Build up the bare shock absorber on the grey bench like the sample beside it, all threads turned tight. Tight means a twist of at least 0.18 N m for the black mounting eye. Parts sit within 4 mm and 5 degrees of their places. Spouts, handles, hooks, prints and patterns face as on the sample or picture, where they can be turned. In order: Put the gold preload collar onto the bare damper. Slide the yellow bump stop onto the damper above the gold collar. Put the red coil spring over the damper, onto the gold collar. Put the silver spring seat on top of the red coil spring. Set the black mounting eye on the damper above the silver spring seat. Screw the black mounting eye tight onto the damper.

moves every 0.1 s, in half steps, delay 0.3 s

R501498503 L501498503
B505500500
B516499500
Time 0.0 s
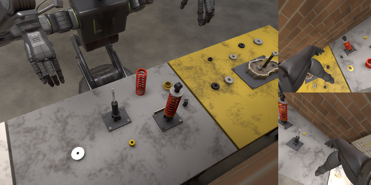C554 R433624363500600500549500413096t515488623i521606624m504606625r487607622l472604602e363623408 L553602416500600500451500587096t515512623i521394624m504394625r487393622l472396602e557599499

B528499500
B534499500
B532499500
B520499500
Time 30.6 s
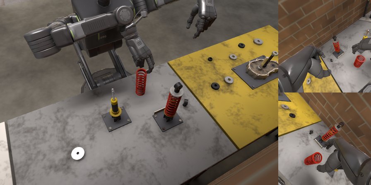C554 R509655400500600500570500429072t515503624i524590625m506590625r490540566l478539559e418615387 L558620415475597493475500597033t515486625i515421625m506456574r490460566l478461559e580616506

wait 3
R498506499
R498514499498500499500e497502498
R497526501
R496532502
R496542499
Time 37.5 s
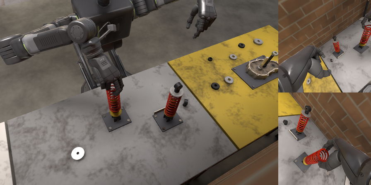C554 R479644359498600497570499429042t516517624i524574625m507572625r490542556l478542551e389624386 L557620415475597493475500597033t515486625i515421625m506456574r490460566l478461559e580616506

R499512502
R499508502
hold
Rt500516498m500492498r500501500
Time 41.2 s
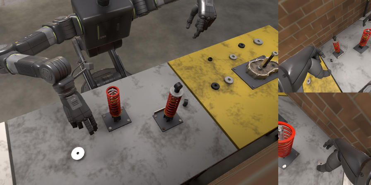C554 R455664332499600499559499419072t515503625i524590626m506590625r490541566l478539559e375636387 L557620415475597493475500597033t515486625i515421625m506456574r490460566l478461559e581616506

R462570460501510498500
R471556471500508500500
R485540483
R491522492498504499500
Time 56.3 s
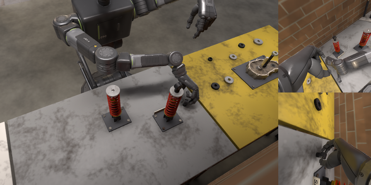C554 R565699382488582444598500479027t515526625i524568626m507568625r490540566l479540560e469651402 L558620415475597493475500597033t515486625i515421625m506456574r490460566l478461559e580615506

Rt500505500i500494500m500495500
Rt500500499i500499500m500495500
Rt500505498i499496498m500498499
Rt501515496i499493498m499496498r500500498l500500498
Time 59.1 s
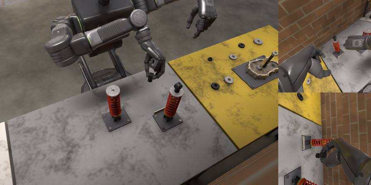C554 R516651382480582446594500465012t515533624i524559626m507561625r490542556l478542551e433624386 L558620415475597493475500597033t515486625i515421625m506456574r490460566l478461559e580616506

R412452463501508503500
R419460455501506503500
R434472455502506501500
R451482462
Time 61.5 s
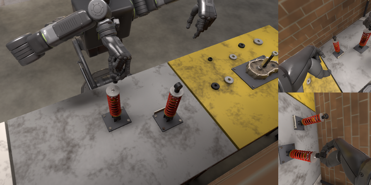C554 R483634365475582449590500457012t515533624i524559626m507560625r490543556l478542551e402621384 L558620415475597493475500597033t515486625i515421625m506456574r490460566l478461559e580616506

R494512491
R497512498
R497512501
R499510502
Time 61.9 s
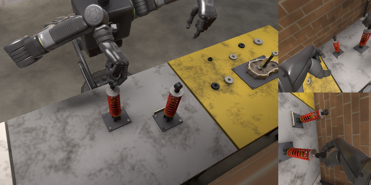C554 R481636360475582448590500457012t515533624i524559626m507560625r490543556l478542551e399624383 L558620415475597494475500597033t515486625i515421625m506456574r490460566l478461559e580616506

R499508502
R501504503
R501506503500502500500
R502506501500510500500
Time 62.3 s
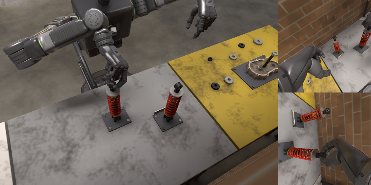C554 R481639360475582448590500457012t516532625i524559626m507559624r490543556l478542551e398626383 L558620415475597494475500597033t515486625i515421625m506456574r490460566l478461559e580616506

R502504501502522501500
R503506499502542501500e542470506
R504506498502562501500e557442519
R503506495501576503500e571422533
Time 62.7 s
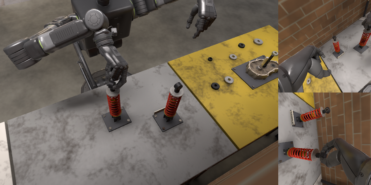C554 R481640360475582448589499454012t514532625i524558625m507559624r490543556l478542551e399625383 L557620415475597493475500597033t515486625i515421625m506456574r490460566l478461559e580616506

R503506492499584502500e580414546
R502506494499588502500t507522492m499491497e587418556
R500506493500586500500e594432561
R498504492500584500500e597458553
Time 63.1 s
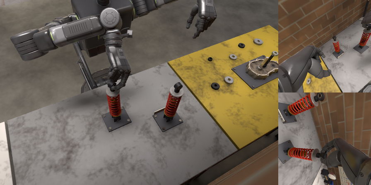C554 R481640360457582463565500424012t513532624i524558625m507560624r490543556l478542551e409615387 L557620415475597494475500597033t515486625i515421625m506456574r490460566l478461559e580616506

R497504493500580500500e593482541
R496504495498566499500e578498528
R498504496498550499500t509522493e561502524
R498504499500528500500
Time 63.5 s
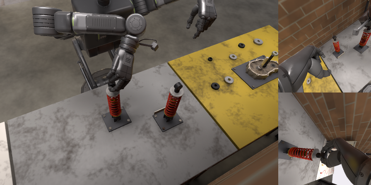C554 R481640359443582494510500401012t512532624i524558625m506560625r490543556l478542551e428601398 L558620415475597494475500597033t515486625i515421625m506456574r490460566l478461559e581616506

R499504502500512500500
R499504502
hold
hold
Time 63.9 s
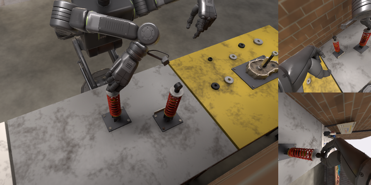C554 R481640359444582514474499403012t513532624i524559626m506560625r490543556l478542551e439601403 L558620415475597493475500597033t515486625i515421625m506456574r490460566l478461559e580616506

R499502502
R499500502t506517495i498490497m500493497
Rt502506499i499497499m500497499
R499500502t500499500i500500499m500501500
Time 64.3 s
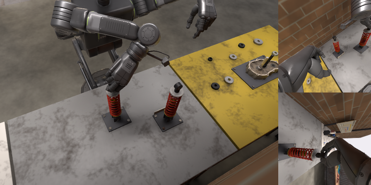C554 R480640359444582515473499404012t514533624i524559626m506560625r490543556l478542551e440601403 L558620415475597493475500597033t515486625i515421625m506456574r490460566l478461559e580616506

Rt500499500i500501500m500501500
Rt500499500i500502500m500502500
Rt501498500i500502500m500502500
Rt501495500i500506500m500505500r500499501l500499501
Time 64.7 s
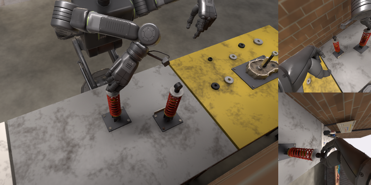C554 R481640359444582515473499404015t513531625i525560626m506562625r490543556l478542551e440601403 L558620415475597493475500597033t515486625i515421625m506456574r490460566l478461559e580616506

R497498501t501491500i500510500m500509500r500499502l500500503
Rt501493500i499508500m500507500r500498506l500499504
Rt501497500r500499504l501497504
Rl501498505
Rr500498503
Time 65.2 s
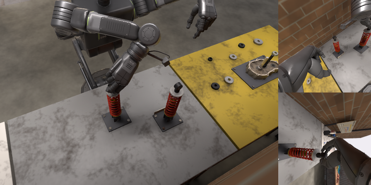C554 R481640359444582515473499404027t514525625i525567626m506568625r490542557l478541552e440601403 L558620415475597493475500597033t515486625i515421625m506456574r490460566l478461559e580616506

R497498501501500498500t500499500i500501500m500501500r500498503
R494498498508506488500t500493500i500507500m500507500r500499503l500500502
R489500495514512476500t500492500i500508500m500508500e479502488
R485502490516514470500
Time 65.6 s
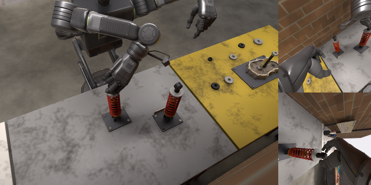C554 R481640359444582515473499404034t515522625i524571626m506572626r490540562l478539558e440601403 L558620415475597493475500597033t515486625i515421625m506456574r490460566l478461559e580616506

R485502487516512470500r500501501l501500500
R485506487517512471500r500501501
R487506487517510468500r500501501
R496504488510504471500
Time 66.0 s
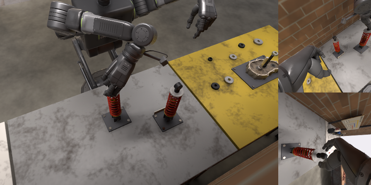C554 R480640358457587525467511406049t515515625i524579626m506579626r490539565l478539560e436601401 L558619415475597493475500597033t515486625i515421625m506456574r490460566l478461559e580615506

R507500490500498476500
R512498489494496477500
R511496483492496476500
R505498479494496477500
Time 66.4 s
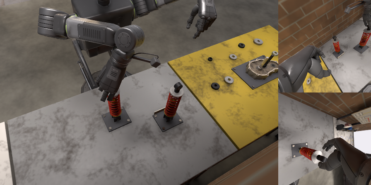C554 R479642356478591536466528410050t515514625i524580626m506580626r490540566l479539560e428603397 L558620415475597494475500597033t515486625i515421625m506456574r490460566l478461559e580616506

R500498476494494477500t501503500
R491500474495494475500
R482498476497494476500t501504499
R475498481497492483500t500504499
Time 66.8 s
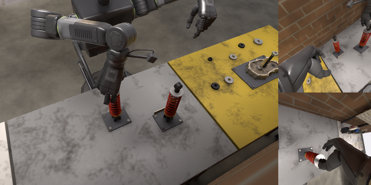C554 R482642353492594532473529408053t514512625i524580626m506580626r490540566l479539560e422603395 L558620415475597493475500597033t515486625i515421625m506456574r490460566l478461559e580615506

R469498489497492493500
R467498502500492500500t497502500
R471498512500492500500
R481498511t497499500
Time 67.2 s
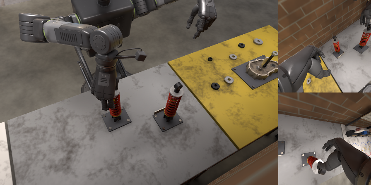C554 R481642347505596529482530406050t518515624i524580626m506580626r490540566l479539560e413605393 L558620415475597493475500597033t515486625i515421625m506456574r490460566l478461559e581616506

Rt497497500
hold
Rt498496500
Rt499495501
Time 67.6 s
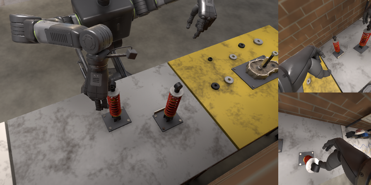C554 R475642348504596529487529405047t516518624i524580626m506580626r490540566l479539560e406605393 L557620415475597494475500597033t515486625i515421625m506456574r490460566l478461559e581615506

R496498509500498500500
R494498523500494500500
R498498532500492500500t500495500
R507498536500492500500e497490508
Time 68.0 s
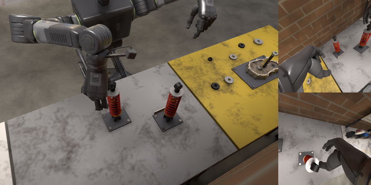C554 R475642348504596529487529405048t514517624i524580626m506580626r490540566l479539560e406605393 L558620415475597494475500597033t515486625i515421625m506456574r490460566l478461559e580615506

R519498529500492500500t501496500
R530498520499492502500t502497500
R533498508500492500500
R534498496500494500500t503499500
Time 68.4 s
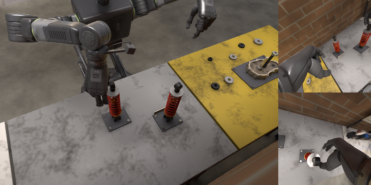C554 R475642353503596529491529405051t513514625i524580626m506580626r490540566l479539560e404604394 L557620415475597494475500597033t515486625i515421625m506456574r490460566l478461559e580616506

R528500483500492500500t504501500
R521498473500492500500
R507498468500492500500t503503500
R492498468500494500500t501504500
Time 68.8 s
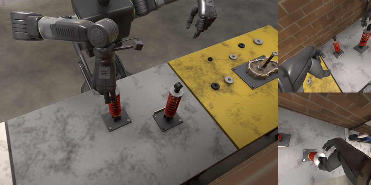C554 R481642355501596529497529404054t513510624i524580626m506580626r490540566l479539560e409604394 L558620415475597493475500597033t515486625i515421625m506456574r490460566l478461559e580616506

R481500475498494499500t500505500
R472500484498492499500t498505500
R466498494500492500500t496504499
R464498507500492500500
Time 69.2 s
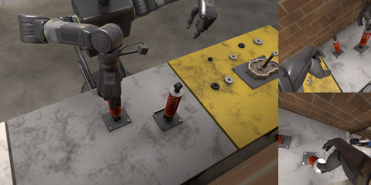C554 R484642349499596530502530404054t518510625i524580626m506580626r490540566l479539560e414606392 L558620415475597494475500597033t515486625i515421625m506456574r490460566l478461559e580616506

R471498519500492500500t495501500
R480498530500490500500t496498500
R495498535500490500500
R508498534500492500500t499495500
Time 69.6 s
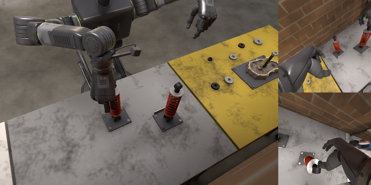C554 R479642347498596529507529405047t517518624i524580626m506580626r490540566l479539560e408607392 L558620415475597494475500597033t515486625i515421625m506456574r490460566l478461559e581616506

R520498531500492500500
R529498522500492500500t502495501
R535498509500492500500
R534500496500492500500t504498501e536498500
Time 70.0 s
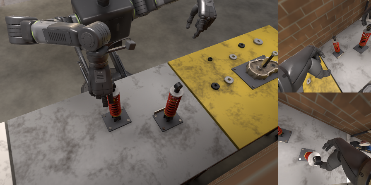C554 R477642353496596529513529405047t512517624i524580626m506580626r490540566l479539560e404606392 L557619415475597493475500597033t515486625i515421625m506456574r490460566l478461559e580616506

R529500486500492500500
R519498475500494500500t504502500
R507498468501494498500t503504500
R492498468500492500500t502505500
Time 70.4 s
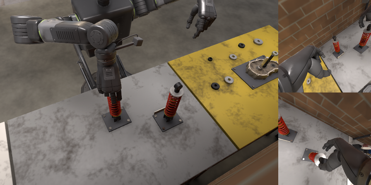C554 R483643355494596529519529406054t513511625i524580626m506580626r490540566l479539560e409606392 L558620415475597494475500597033t515486625i515421625m506456574r490460566l478461559e580616506

R481498475498492499500
R471498483498492499500t497504500
R466500494500492500500t495503499
R464500507500492500500t494501499
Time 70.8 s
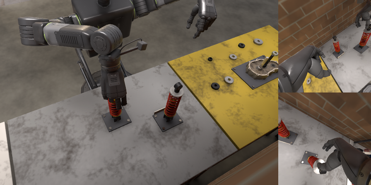C554 R486643350492595529523530407053t519512625i524580626m506580626r490540566l479539560e413607391 L558620415475597493475500597033t515486625i515421625m506456574r490460566l478461559e580616506

R471498522500492500500t495499499
R482496531500492500500t496497500
R494498534500492500500t498496501
R508498534500492500500t500495501
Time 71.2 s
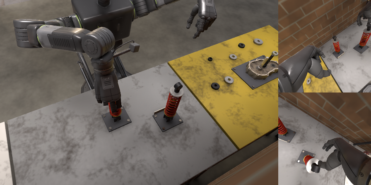C554 R480643347491596528528529409046t517518624i524580626m506580626r490540566l479539560e408608391 L558620415475597494475500597033t515486625i515421625m506456574r490460566l478461559e581616506

R520498531500492500500
R530498523500492500500t502496500
R534500511500492500500t503497500
R534500496500492500500t504499500
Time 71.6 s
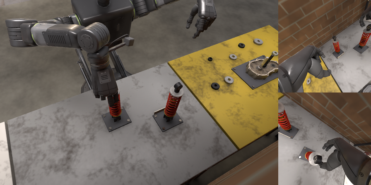C554 R479643353489596527533529410049t512516624i524580626m506580626r490540566l479539560e404608391 L557619415475597493475500597033t515486625i515421625m506456574r490460566l478461559e580616506

R527498485500492500500t505502500e534500499
R518498476500492500500e530502498
R506498470500492500500t502505500
R494500469501492498500
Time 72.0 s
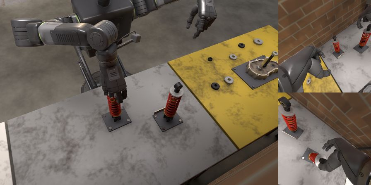C554 R485643356488596527539529413055t513510624i524580626m506580626r490540566l479539560e409608391 L557620415475597493475500597033t515486625i515421625m506456574r490460566l478461559e580616506

R482498473499492497500t499506500
R471498483498494499500
R465500495500492500500t495503500
R466498508500492500500
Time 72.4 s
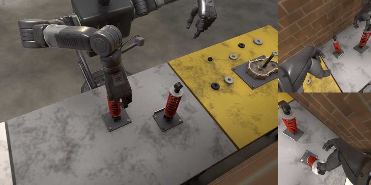C554 R488643350486595526544530415052t519513624i524580626m506580626r490540566l479539560e414609390 L558620415475597493475500597033t515486625i515421625m506456574r490460566l478461559e580616506

R472498520500492500500t496498500
R482498531500492500500t496496500
R493498536500492500500t498495500
R507496536500492500500t500495500
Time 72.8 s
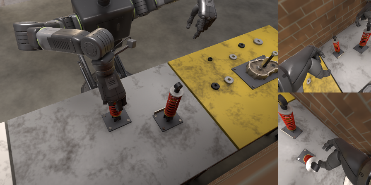C554 R482643348485596526548530418045t517519624i524580626m506580626r490540566l479539560e408610389 L558620415475597494475500597033t515486625i515421625m506456574r490460566l478461559e581616506

R520498531500492500500t502495500
R530498523500492500500t503496500
R534500511500492500500t504498501
R534498499500492500500t506501501
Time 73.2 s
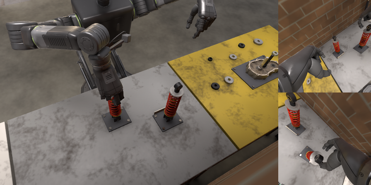C554 R480643354484596524553529420048t512516624i524580626m506580626r490540566l479539560e404610390 L557619415475597493475500597033t515486625i515421625m506456574r490460566l478461559e580616506

R529498486500492500500t506503501
R524498475498492499500t506507500
R515498474t504511500
R505498482500498500500t502516500
